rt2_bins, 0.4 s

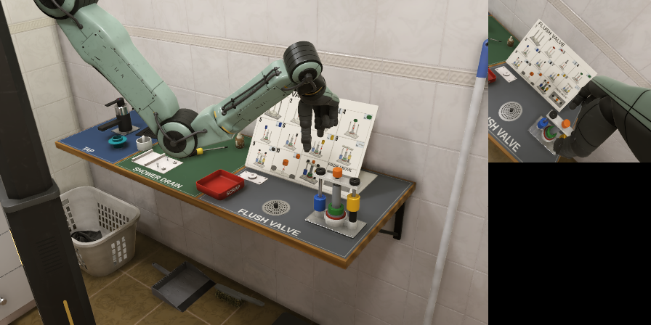R 537 -304 289, 0 0 -100, 88 47 -1, 46, tips 20 12 149, 19 101 150, 8 52 90, -13 48 80. Base. Camera -185 -1135 802, 46 75 -47, 84 -55 -6

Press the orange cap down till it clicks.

1 128 128 128 128 128 128 153 128 128 128 128 128 128 128 128 128 128 128 128 128 128 128
